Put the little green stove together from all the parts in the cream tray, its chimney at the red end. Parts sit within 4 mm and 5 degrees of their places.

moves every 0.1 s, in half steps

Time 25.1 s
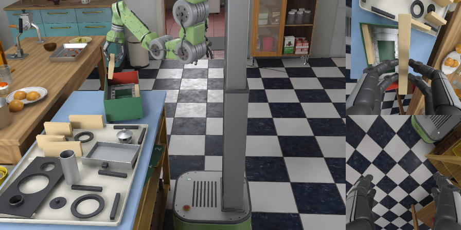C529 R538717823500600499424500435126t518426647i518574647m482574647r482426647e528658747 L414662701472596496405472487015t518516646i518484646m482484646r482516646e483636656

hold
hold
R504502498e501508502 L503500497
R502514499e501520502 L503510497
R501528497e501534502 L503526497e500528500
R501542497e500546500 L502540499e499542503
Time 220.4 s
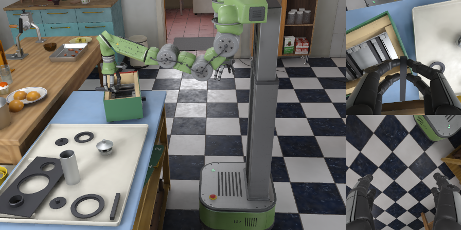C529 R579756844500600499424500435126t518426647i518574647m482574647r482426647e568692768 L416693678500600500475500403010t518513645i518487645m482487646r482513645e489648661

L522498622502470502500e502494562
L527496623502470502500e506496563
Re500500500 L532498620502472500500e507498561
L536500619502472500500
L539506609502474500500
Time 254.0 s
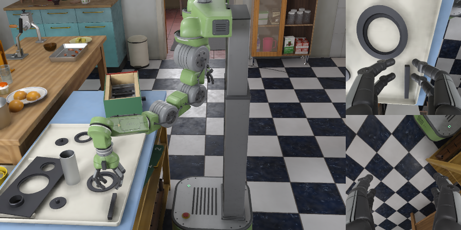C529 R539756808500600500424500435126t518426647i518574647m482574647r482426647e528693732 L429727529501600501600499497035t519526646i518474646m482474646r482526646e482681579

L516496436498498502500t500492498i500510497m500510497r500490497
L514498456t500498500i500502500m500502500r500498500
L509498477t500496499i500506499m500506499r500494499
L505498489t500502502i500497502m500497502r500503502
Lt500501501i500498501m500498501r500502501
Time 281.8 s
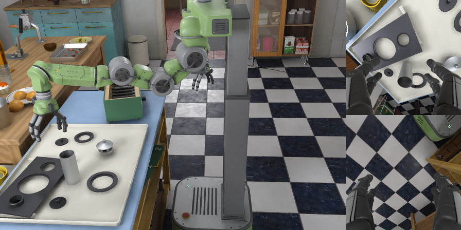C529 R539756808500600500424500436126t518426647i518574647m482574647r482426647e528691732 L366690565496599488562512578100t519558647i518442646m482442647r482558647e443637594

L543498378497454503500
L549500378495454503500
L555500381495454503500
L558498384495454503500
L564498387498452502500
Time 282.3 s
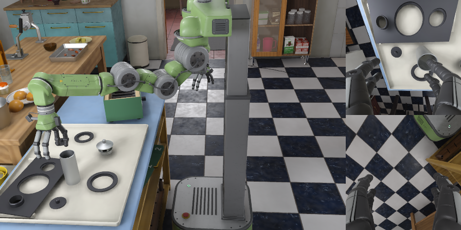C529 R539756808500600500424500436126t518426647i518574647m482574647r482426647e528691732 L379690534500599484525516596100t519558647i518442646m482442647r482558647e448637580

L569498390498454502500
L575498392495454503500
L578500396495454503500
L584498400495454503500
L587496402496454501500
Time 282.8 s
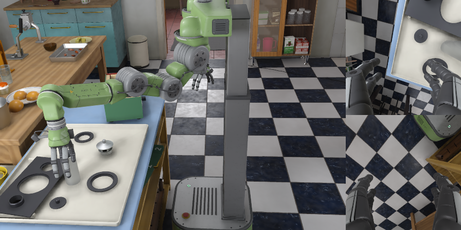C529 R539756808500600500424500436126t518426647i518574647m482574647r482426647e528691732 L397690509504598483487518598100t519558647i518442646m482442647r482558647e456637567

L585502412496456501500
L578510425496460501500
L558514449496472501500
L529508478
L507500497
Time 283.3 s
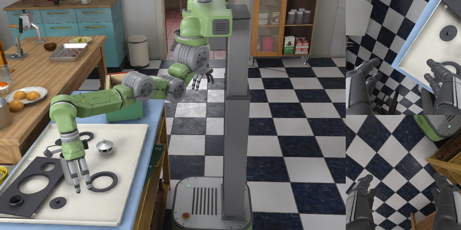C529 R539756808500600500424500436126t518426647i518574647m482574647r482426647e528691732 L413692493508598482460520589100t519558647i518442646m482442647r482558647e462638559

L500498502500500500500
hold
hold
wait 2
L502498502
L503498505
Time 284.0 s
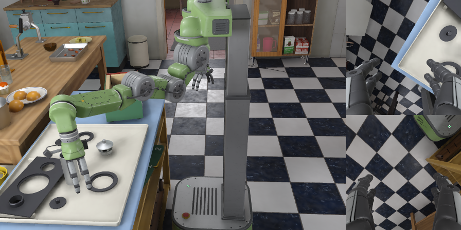C529 R539756808500600500424500436126t518426647i518574647m482574647r482426647e528691732 L413692493508598482460520589100t519558647i518442646m482442647r482558647e462638559

L503498505
hold
L502496502
hold
L502504500e498510500
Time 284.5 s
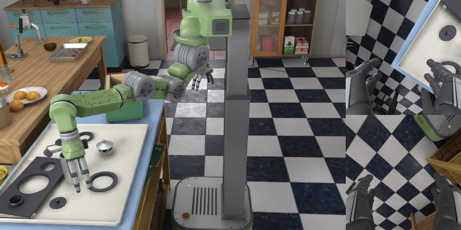C529 R539756808500600500424500436126t518426647i518574647m482574647r482426647e528691732 L413692493508598482460520589100t519558647i518442646m482442647r482558647e462638559

L510536494500496500500
L517572489500494500500
L517592489500494500500
L512596492498496500500
L507580495
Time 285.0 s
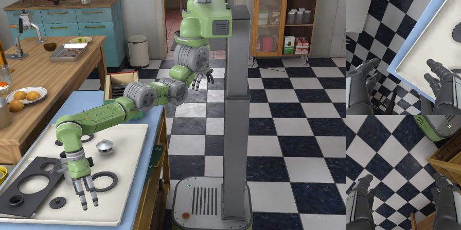C529 R539756808500600500424500436126t518426647i518574647m482574647r482426647e528691732 L416712491509598482456520588100t519558647i518442646m482442647r482558647e463648558

L504560499498498502500
L504532499
L504514501
L502502500
hold
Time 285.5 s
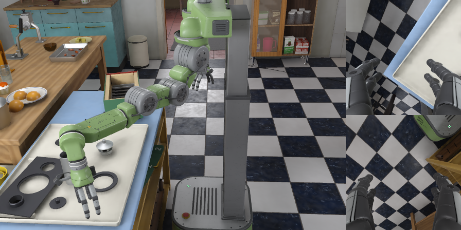C529 R539756808500600500424500436126t518426647i518574647m482574647r482426647e528691732 L416719491509598481456521587100t519558647i518442646m482442647r482558647e464653558

L502498500
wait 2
B498505494
B493513483
B488524470
L505502495502500500500 B483534459
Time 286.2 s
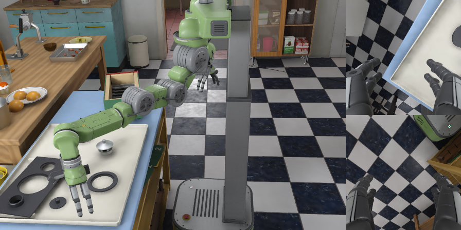C529 R550757802500600499420500440126t518426647i518574647m482574647r482426647e533691728 L409718492508598480461521590100t519558647i518442646m482442647r482558647e462654557

B479543449
B476550439
B474556431
B473561426
B472563423
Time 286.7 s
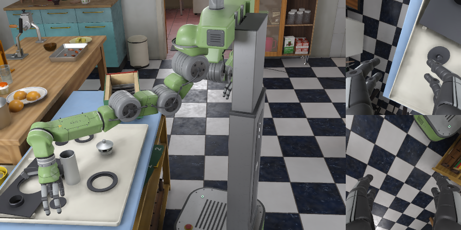C529 R591756765500600499408500460126t518426647i518574647m482574647r482426647e556691699 L383718497503598480483520596100t519558647i518442646m482442647r482558647e449653548

B472564422
B471563422
L500500500 B472561425
B474557430
B477551437
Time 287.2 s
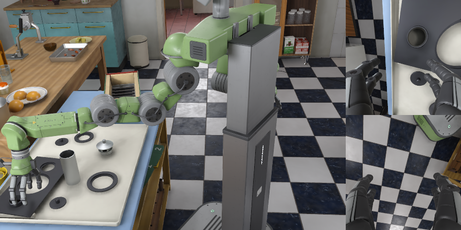C529 R627756714500600500401500486126t518426647i518574647m482574647r482426647e576691659 L354719510498598480509520598100t519558647i518442646m482442647r482558647e431653543

B480544446
B483535456
B487526468
B491516480
hold
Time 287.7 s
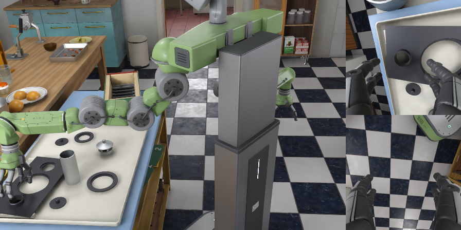C529 R638756687500600500400500499126t518426647i518574647m482574647r482426647e581691637 L342719519495598480521520596100t519558647i518442646m482442647r482558647e422653542

hold
hold
hold
hold
hold
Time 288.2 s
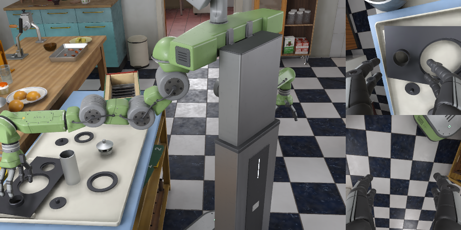C529 R638756688500600500400500498126t518426647i518574647m482574647r482426647e581691636 L342719520495598480521520596100t519558647i518442646m482442647r482558647e421653542

hold
hold
hold
Re500490500 L498504505
L495514507500502500500
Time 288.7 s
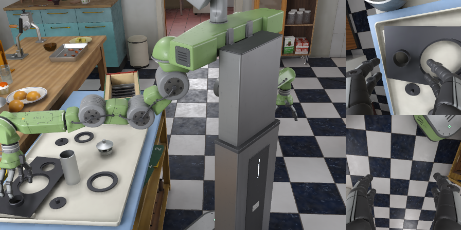C529 R638756688500600500400500498126t518426647i518574647m482574647r482426647e581691636 L342719520496598480521520596100t519558647i518442646m482442647r482558647e421653542

L493524508
L496528506500502500500
L499520503
L500508500
Le505534502
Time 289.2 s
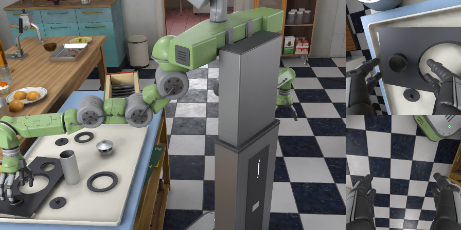C529 R638756688500600500400500498126t518426647i518574647m482574647r482426647e581690636 L341725521496598480522520595100t519558647i518442646m482442647r482558647e420654542

hold
L504500500
hold
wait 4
L502506499
L502516499
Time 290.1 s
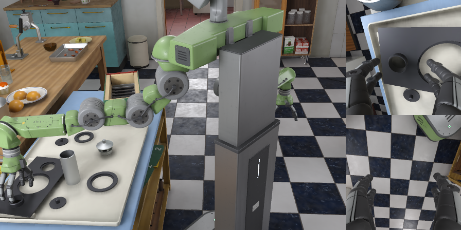C529 R638756688500600500400500498126t518426647i518574647m482574647r482426647e581690636 L341725521495598480522520595100t519558647i518442646m482442647r482558647e420657542

L502530499
L502536499
L502534499
L502526499
L502516499
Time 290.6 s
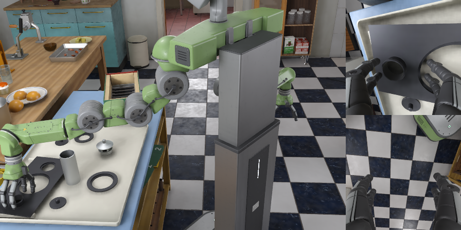C529 R638756688500600500400500498126t518426647i518574647m482574647r482426647e581690636 L341734521496598480522520595100t519558647i518442646m482442647r482558647e419659542

L502508499
L502502499e505518502
Le505518502
hold
L502502499498500501500
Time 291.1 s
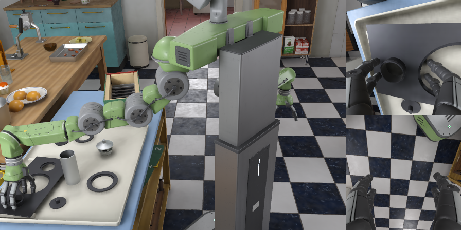C529 R638756688500600500400500498126t518426647i518574647m482574647r482426647e581690636 L340734521495598481522520595100t519558647i518442646m482442647r482558647e419661542

hold
hold
Lt500496500i500504501m500502500r500498500
Lt500491500i500509501m500507500r500492500
Lt500488500i500513500m500511500r500488500
Li500511500m500511500r500488500
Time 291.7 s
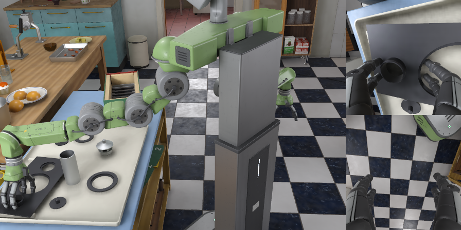C529 R638756688500600500400500498126t518426647i518574647m482574647r482426647e581690636 L340734521495598480522520595085t519550647i518449647m482448647r482553646e419661542

Lt500495500i500504500m500511500r500488501
Lt500507500i500501500m500500499r500499500
Lt500496500i500517499m500515499r500484499
Lt500483499i500533495m500531496r500469495
Lt500473497i500544490m500544491r500456490
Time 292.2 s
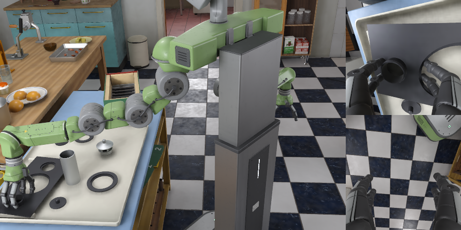C529 R638756688500600500400500498126t518426647i518574647m482574647r482426647e581690636 L340735521495598479522521595079t519548647i518453646m482453646r482548646e419662542

Lm500542491r500455489
Lr500456490
Lr500457490
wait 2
L503498501498502501500
L504496503494502501500
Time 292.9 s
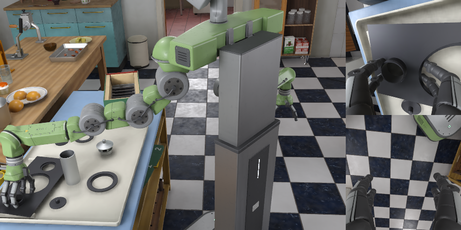C529 R638756688500600500400500498126t518426647i518574647m482574647r482426647e581690636 L340735521494597478522523595077t518547647i518454646m482454646r482547646e420662543

L504492504486500503500
L504490504480500505500
L503490505480500505500
L504492503484500504500
L503494501489500501500r500462491
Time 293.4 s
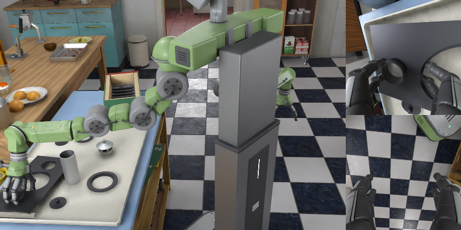C529 R638756688500600500400500498126t518426647i518574647m482574647r482426647e581690636 L341733522491594466521535591075t518547647i518456647m482455647r482542646e423667547

L502494499
L501488497499500498500r500465492
L500480496504500498500
L502470495508500498500
L500460496513500498500
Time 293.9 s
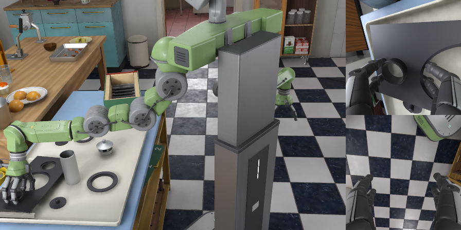C529 R637756688500600500400500498126t518426647i518574647m482574647r482426647e581690636 L341732521492594466522535591075t518547647i518456647m482456646r482542647e423667547

L502462499
L504460504511500499500
hold
L502478504513500498500
hold
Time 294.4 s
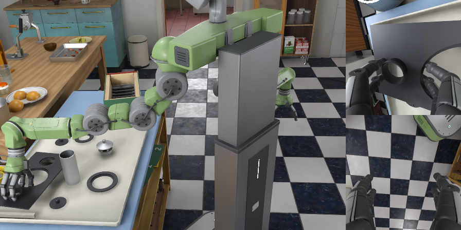C529 R637756688500600500400500498126t518426647i518574647m482574647r482426647e582690636 L340728521492594468522533592075t518548647i518456647m482456646r482543647e423664546

L503486501513500498500
L505486502514500497500
L505486502
L505486502513500498500
hold
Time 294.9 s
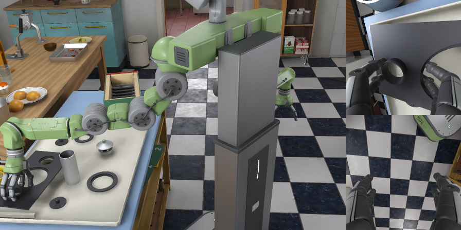C529 R637756688500600500400500498126t518426647i518574647m482574647r482426647e582690636 L340728521493595470522531593075t518548647i518456647m482456646r482543647e422663546

L505484502
L504474500513500498500
L505458502
L504428503
L505402509510502497500
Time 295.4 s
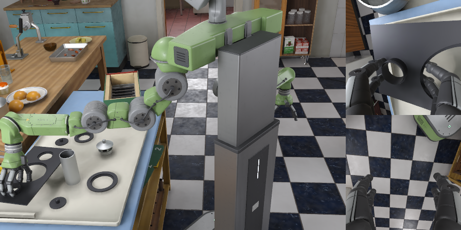C529 R637756688500600500400500498126t518426647i518574647m482574647r482426647e582690636 L340720522492595471522530593075t518548647i518456647m482456646r482543647e423661546

L502382521510508497500
L500380540510514497500
Re497498499 L496392563511522499500e496462527
L494414581513528498500e498472532
L495442597512534496500e500476540
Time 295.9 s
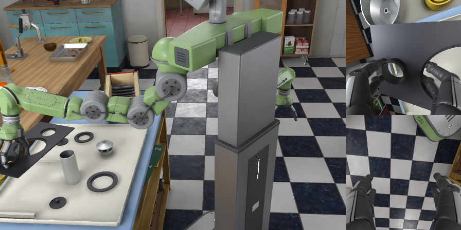C529 R637756688500600500400500498126t518426647i518574647m482574647r482426647e581690636 L338697536487595473537530588075t518548647i518456647m482456646r482543647e422653551

L495458601512536496500e504476543
L502478602512538496500e508488543
L504484601510536497500t500475497i499539490m499538491r499463490e509492540
L508488601510536497500e510492542
L510488600512536496500e509492540
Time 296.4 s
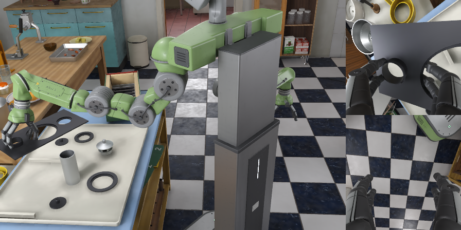C529 R637756688500600500400500498126t518426647i518574647m482574647r482426647e581690636 L337695562478595479563531571075t518548647i518456647m482456646r482543647e425654562

L514488598511536495500e508492538
L518488598511536495500e507486541
L521486599508536494500
L525486597508534494500
L529490597508534494500
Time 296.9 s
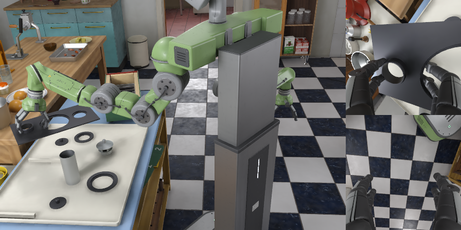C529 R637756688500600500400500498126t518426647i518574647m482574647r482426647e581690636 L341695588472595488582531548075t518547647i518456647m482456646r482543647e429655571

L531488596508536494500
L534490595507536492500
L538488593507536492500
L542488593504536491500
L543488590504536491500t501475497i499539490m499538491r499463490
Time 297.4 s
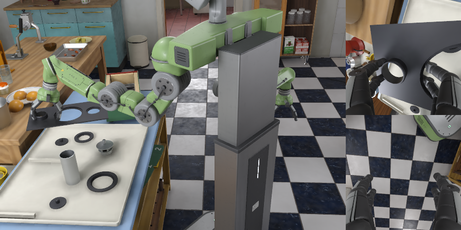C529 R637756688500600500400500498126t518426647i518574647m482574647r482426647e581690636 L349695613468595498593531519075t518548647i518456647m482456646r482543647e434658580

L546488591504536491500i499539490m499538491r499463490
L549490587504534491500i499539490m499538491r499463490
Re500498500 L553490587503534492500i499539490m499538491r499463490e506492544
L554490585503534492500i499539490m499538491r499463490e506484544
Re500494500 L558488583502536490500i499539490m499538491r499463490e506484544
